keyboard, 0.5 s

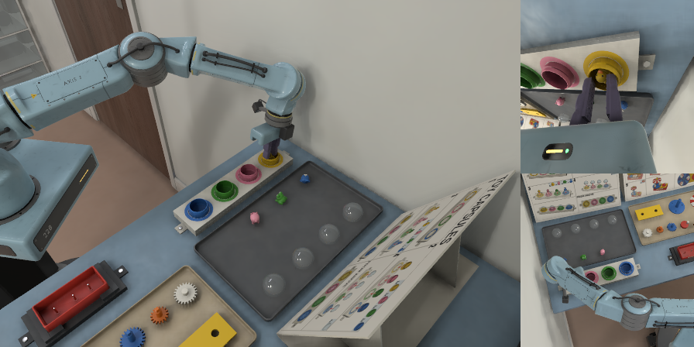R 28 696 766, -14 98 -15, 68 20 70, 18. Base. Camera 742, -1 71 70, 100 1 0

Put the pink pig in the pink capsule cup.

> d2 r13 w2 z4
